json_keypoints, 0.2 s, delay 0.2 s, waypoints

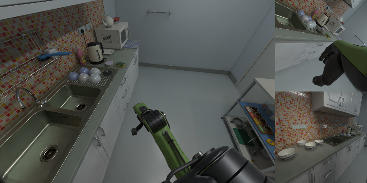R 440 -224 170, 21 -12 -97, 97 -10 22, 50, tips 15 14 125, 21 79 125, 4 79 125, -12 80 122. Base. Head -29 43. Camera 122 -40 702, 64 -35 -68, -48 -88 0
{"arm": {"points": [414.2, -209.3, 286.5, 405.7, -220.4, 162.3, 473.4, -227.2, 177.9], "thumb": [15.4, 14.2, 124.7], "index": [20.8, 78.9, 125.2], "middle": [4.0, 79.3, 125.2], "ring": [-12.5, 80.0, 121.8]}, "base": [0.0, 0.0, 0.000], "head": [-0.500, 0.750]}

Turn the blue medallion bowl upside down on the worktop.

{"arm": {"points": [415.1, -208.1, 286.6, 406.4, -219.2, 162.4, 474.2, -225.6, 177.9], "thumb": [15.4, 14.4, 124.7], "index": [20.8, 78.8, 125.2], "middle": [4.0, 79.2, 125.2], "ring": [-12.5, 79.8, 121.8]}, "base": [46.0, 0.0, 0.000]}
